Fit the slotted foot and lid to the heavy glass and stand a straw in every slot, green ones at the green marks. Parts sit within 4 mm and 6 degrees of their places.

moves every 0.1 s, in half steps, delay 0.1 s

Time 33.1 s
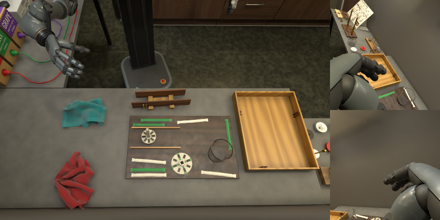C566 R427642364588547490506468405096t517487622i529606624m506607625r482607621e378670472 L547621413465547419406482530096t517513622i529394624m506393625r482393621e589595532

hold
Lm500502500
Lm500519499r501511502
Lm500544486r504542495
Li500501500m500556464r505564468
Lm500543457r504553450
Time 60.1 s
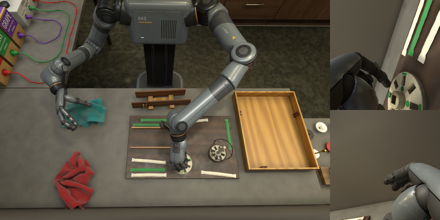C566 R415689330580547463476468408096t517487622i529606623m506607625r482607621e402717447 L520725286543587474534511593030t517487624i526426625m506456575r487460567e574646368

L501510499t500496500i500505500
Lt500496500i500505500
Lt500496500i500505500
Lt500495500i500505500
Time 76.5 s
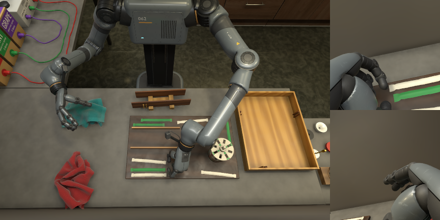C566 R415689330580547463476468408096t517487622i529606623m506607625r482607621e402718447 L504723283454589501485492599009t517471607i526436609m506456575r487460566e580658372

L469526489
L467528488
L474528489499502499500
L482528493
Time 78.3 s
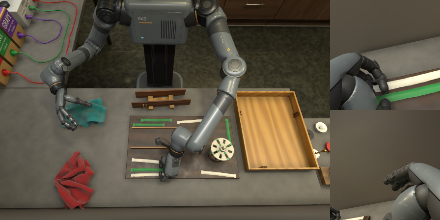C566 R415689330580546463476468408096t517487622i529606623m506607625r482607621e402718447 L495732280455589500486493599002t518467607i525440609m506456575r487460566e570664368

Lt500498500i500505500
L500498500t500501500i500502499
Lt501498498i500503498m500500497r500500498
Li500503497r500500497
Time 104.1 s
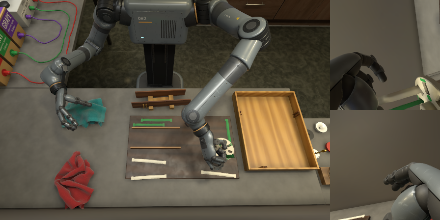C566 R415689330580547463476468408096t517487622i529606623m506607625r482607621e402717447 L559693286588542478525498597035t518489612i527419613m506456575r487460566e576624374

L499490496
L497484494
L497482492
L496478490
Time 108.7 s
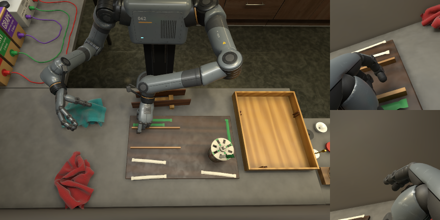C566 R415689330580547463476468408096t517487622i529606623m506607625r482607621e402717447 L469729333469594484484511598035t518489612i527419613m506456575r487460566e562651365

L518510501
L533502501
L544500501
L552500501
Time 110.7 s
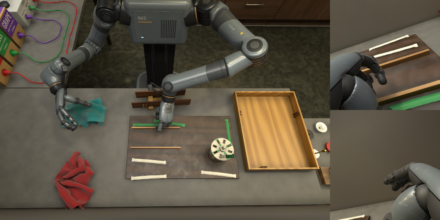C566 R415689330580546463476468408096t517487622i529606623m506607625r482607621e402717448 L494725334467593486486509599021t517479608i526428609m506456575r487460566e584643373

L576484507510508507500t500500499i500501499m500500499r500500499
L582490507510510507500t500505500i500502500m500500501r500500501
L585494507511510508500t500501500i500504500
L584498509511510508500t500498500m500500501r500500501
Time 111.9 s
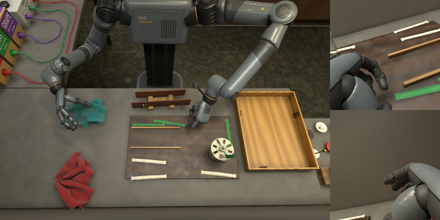C566 R415689330580546463476468408096t517487622i529606623m506607625r482607621e402717447 L531722338455589507501493600009t517473607i525438608m506456574r487460565e612632407

hold
hold
L496504499e493494490
L489508497e491496483
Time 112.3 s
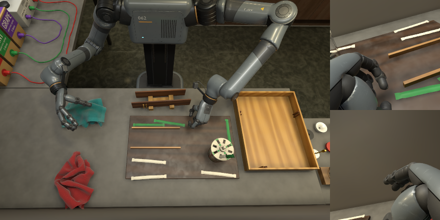C566 R415689330580547463476468408096t517487622i529606623m506607625r482607621e402717448 L531722338455589507501492600009t517471608i526436609m506456575r487460567e612632407

L482514493
L476522493500502500500
L472526492
L470528491
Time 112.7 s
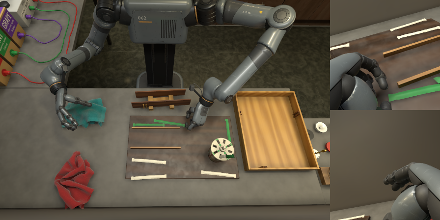C566 R415689330580547463476468408096t517487622i529606623m506607625r482607621e402717448 L527726337455589508502492600009t517471608i526436609m506456575r487460567e610633402

L474530492
L483526495
L491520497499502499500
L497518500
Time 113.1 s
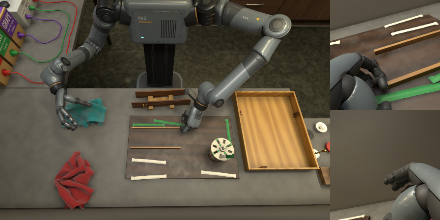C566 R415689330580547463476468408096t517487622i529606623m506607625r482607621e402717448 L522732335455589508502492600009t517471608i526436609m506456575r487460567e607637395

L497512500500500500500
L497508500
hold
hold
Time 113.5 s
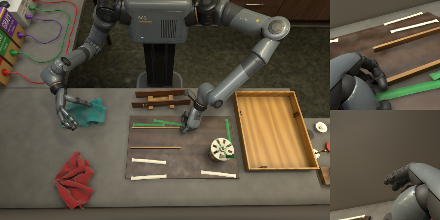C566 R415689330580547463476468408096t517487622i529606623m506607625r482607621e402717447 L522733335455589508502492600009t518471607i525436608m506456575r487460567e606639394

L497502500t500498501i500502501
L497498500t500496501i500504501
L497498500i500505500
Li500506499
Li499506500
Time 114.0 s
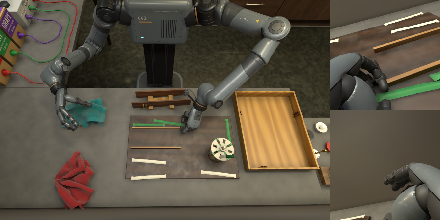C566 R415689330580547463476468408096t517487622i529606623m506607625r482607621e402717447 L522733335455589508502492600004t518469608i525440609m506456575r487460567e606639394

Lt500498500
Lt500497500i500505500
Lt500501499i500501499
Lt500499499i500503498m500500499r500500499
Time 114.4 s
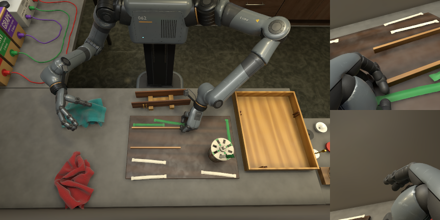C566 R415689330580547463476468408096t517487622i529606623m506607625r482607621e402717448 L522733335455589508502492600001t518467608i525444610m506456575r487460567e606639394

Lt500497498i500504497m500500497r500500497
hold
Lt500496498m500500497r500500497
L499498501i500504498m500500497r500500497
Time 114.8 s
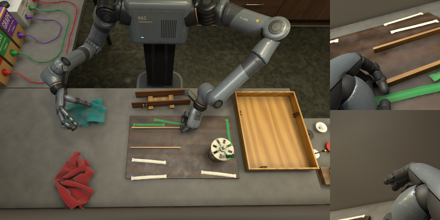C566 R415689330580547463476468408096t517487622i529606623m506607625r482607621e402717448 L522733335455589508502492600001t517468607i525444609m506456572r487460564e606639394

L499496501m500500497r500500497
L499492501
L499486501501500501500t501496499m500500497r500500497
L500480500501498504500
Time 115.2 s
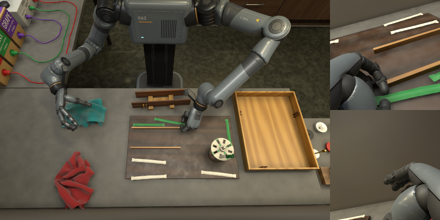C566 R415689330580547463476468408096t517487622i529606623m506607625r482607621e402717448 L522732335455589508502492600001t517468607i525444609m506456569r487460561e606638394

L503476497503492508500
L508474494504486513500t501497499i500503499m500499498r500498499
L510472493509482520500m500499500r500498500
L513472493510478524500m500500501r500499501
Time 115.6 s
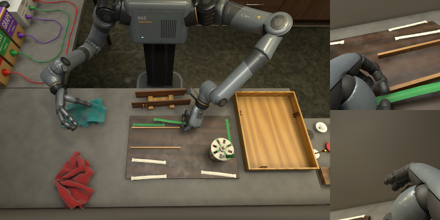C566 R415689330580546463476468408096t517487622i529606623m506607625r482607621e402717448 L523727334448585507495489599001t517468608i525444609m506456566r487459559e608636397

L513472490510476527500t500497499r500500502
L511472491512476528500
L511472491512476528500
L511472491512474528500
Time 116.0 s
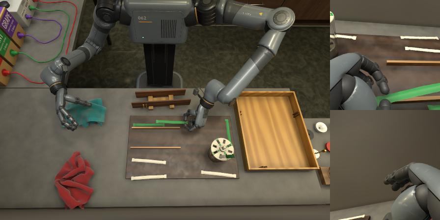C566 R415689330580546463476468408096t517487622i529606623m506607625r482607621e402717448 L524720332431573504482478596001t517468608i525445609m506456568r487458560e611635402

L511472491512474528500
L511472491512476528500
L508472491512476528500
L508472491512476528500
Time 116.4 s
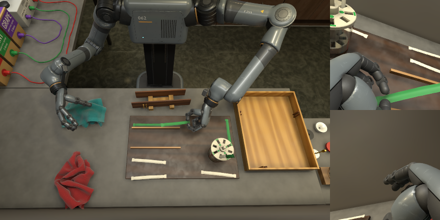C566 R415689330580546463476468408096t517487622i529606623m506607625r482607621e402717448 L526714330420559497471466590001t517468608i525445609m506456568r487458560e613635407

L507472490512476528500
L507472490512476528500
L506472491512476528500
L506472491512476528500
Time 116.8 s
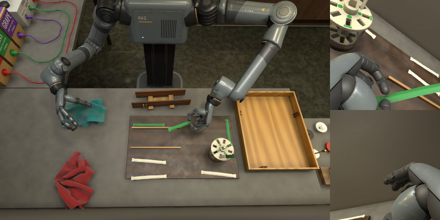C566 R415689330580546463476468408096t517487622i529606623m506607625r482607621e402717448 L528707327410540484464450578001t517468608i525445609m506456568r487458560e615636411

L504472490512476528500
L504472490512476528500
L503470489513476529500
L501472490513478529500
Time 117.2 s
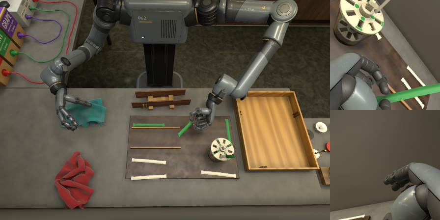C566 R415689330580547463476468408096t517487622i529606623m506607625r482607621e402717448 L529700325407523471463435566001t517468608i525445609m506456568r487458560e616635414

L501474490512478528500
L503474491512478528500
L501472490512476528500
L498474490513476529500
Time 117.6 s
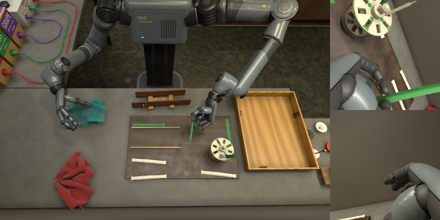C566 R415689330580547463476468408096t517487622i529606623m506607625r482607621e402717448 L529694322410507457468422553001t517468608i525445609m506456568r487458560e616634415

L498472490512478528500
L498474490513478527500
L498476490513478529500
L498476490513478529500
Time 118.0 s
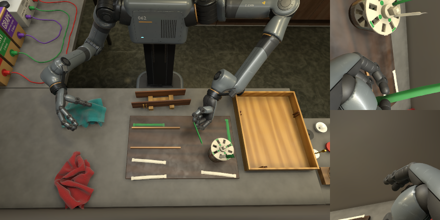C566 R415689330580547463476468408096t517487622i529606623m506607625r482607621e402717448 L529688319418494442478411540001t517468608i525445609m506456568r487458560e614628414

L498476490513478529500
L498474490513478529500
L498476490513478529500
L497478492512480531500e501506501
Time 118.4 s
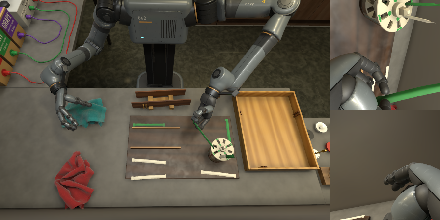C566 R415689330580547463476468408096t517487622i529606623m506607625r482607621e402717448 L530682317432484429493404528001t517468608i525445609m506456568r487458560e613627414

L498478490510480530500e503512500
L498480490512478531500e503510497
L498478490513478529500e497500494
L497480492513480529500e496496493
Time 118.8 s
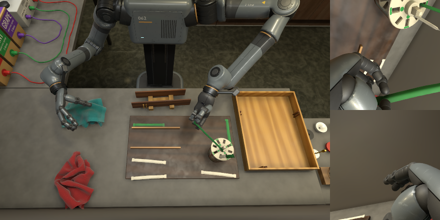C566 R415689330580547463476468408096t517487622i529606623m506607625r482607621e402717447 L530677314448478418511403519001t517468608i525445609m506456568r487458560e614628414

L496480490512480531500
L497480492512480531500
L497482492512480531500
L497480492512480531500
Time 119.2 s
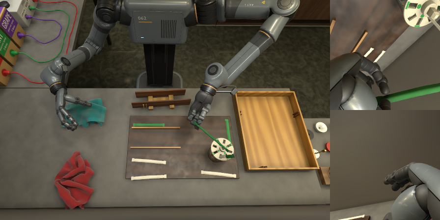C566 R415689330580547463476468408096t517487622i529606623m506607625r482607621e402717447 L530673312466477409531406513001t517468608i525445609m506456568r487458560e613627412

L500482492512480531500
L500484492512480531500
L500486492512480531500
L500484492512480531500
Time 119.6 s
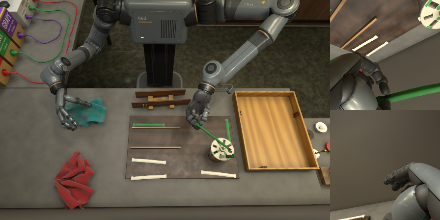C566 R415689330580547463476468408096t517487622i529606623m506607625r482607621e402717447 L530670310486480403550414511001t517468608i525445609m506456568r487458560e612627410

L501486493512480531500
L501486493512480531500
L504488493512480531500
L504488493510480532500
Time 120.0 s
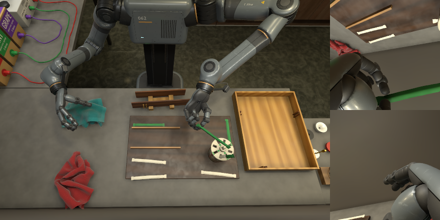C566 R415689330580547463476468408096t517487622i529606623m506607625r482607621e402717447 L531667308504488401567426512001t517468608i525445609m506456568r487458560e611626408

L504490493510480532500
L506492494512480531500
L506492494512482531500e496492499
L507492496509482531500
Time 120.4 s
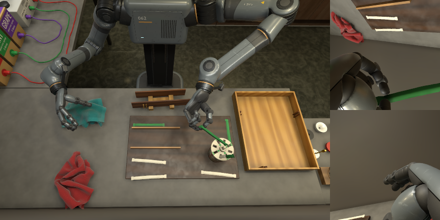C566 R415689330580547463476468408096t517487622i529606623m506607625r482607621e402717447 L533666306520500402580442517001t517468608i525445609m506456568r487458560e610626407

L511492494509480531500
L513496496510480532500
L514498497510482532500
L515498495510482532500
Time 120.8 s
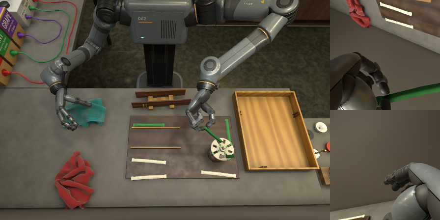C566 R415689330580547463476468408096t517487622i529606623m506607625r482607621e402717447 L535665305532513406589461525001t517468608i525445609m506456568r487458560e610626407

L517500497510480532500
L518502498510480532500
L520502500508482532500
L523502500508482532500
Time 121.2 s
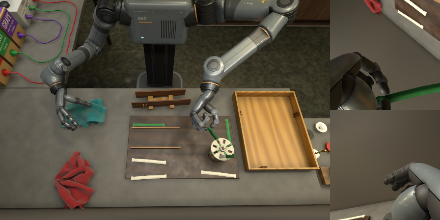C566 R415689330580547463476468408096t517487622i529606623m506607625r482607621e402717447 L539666305540530413591481536001t517468608i525445609m506456568r487458560e611626408

L521506501508482530500
L518506501507486524500
L514504500506490517500
L508502500503494511500
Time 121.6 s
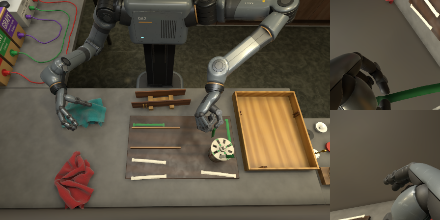C566 R415689330580547463476468408096t517487622i529606623m506607625r482607621e402717447 L543667305542542420589495545001t517468608i525445609m506456568r487458560e612628411

hold
L501500501
hold
hold
L500502492500498500500
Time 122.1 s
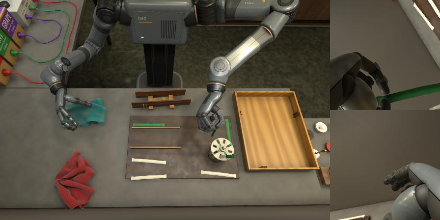C566 R415689330580547463476468408096t517487622i529606623m506607625r482607621e402717447 L545668305542545421588499547001t517468608i525445609m506456568r487458560e613628411

L500502483500498497500
L502504472501498496500e488492478
L504504465500496494500
L502506460500496494500
